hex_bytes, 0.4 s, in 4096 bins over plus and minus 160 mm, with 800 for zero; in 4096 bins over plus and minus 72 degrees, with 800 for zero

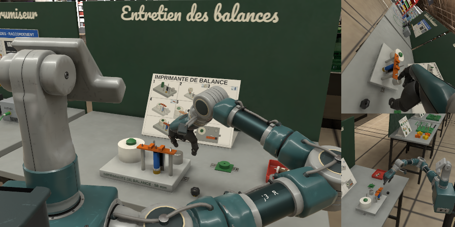R 41 416 859, 14 95 27, -76 -8 65, 36, tips 15 11 124, 15 82 125, 6 44 74, -10 40 66, -22 39 59. Base. Camera 572, 0 33 94, 100 0 0

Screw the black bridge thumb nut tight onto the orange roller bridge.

89D656ACA8719388FEB308018268008017CA803800800800800800800800800800800800800
